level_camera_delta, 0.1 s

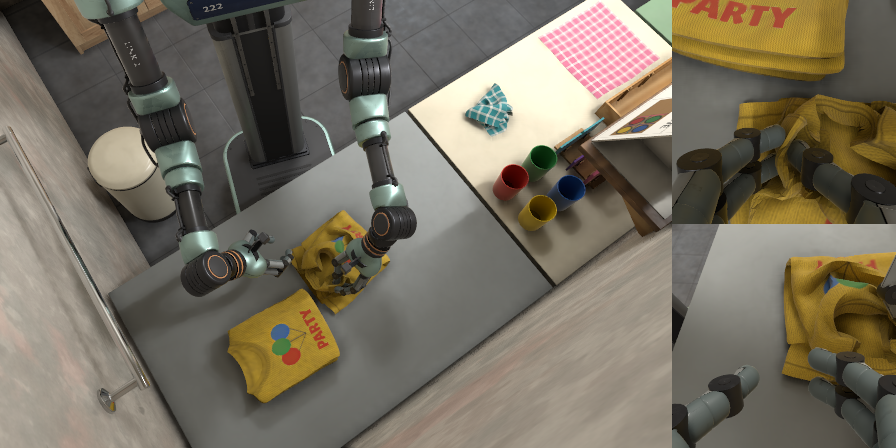R -125 1094 323, 47 76 44, 67 1 -74, 34, tips 0 -26 145, 12 25 147, -12 25 147. L 21 1153 255, -45 82 -35, -62 0 79, 0, tips 0 10 147, 12 -7 148, -12 -6 148. Base. Camera 1197, 1 94 33, 100 -1 0

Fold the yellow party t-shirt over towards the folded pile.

R509501495500489497499t500500500i500500500m500500500 L500500500500500500500t500485493i500511495m500512494
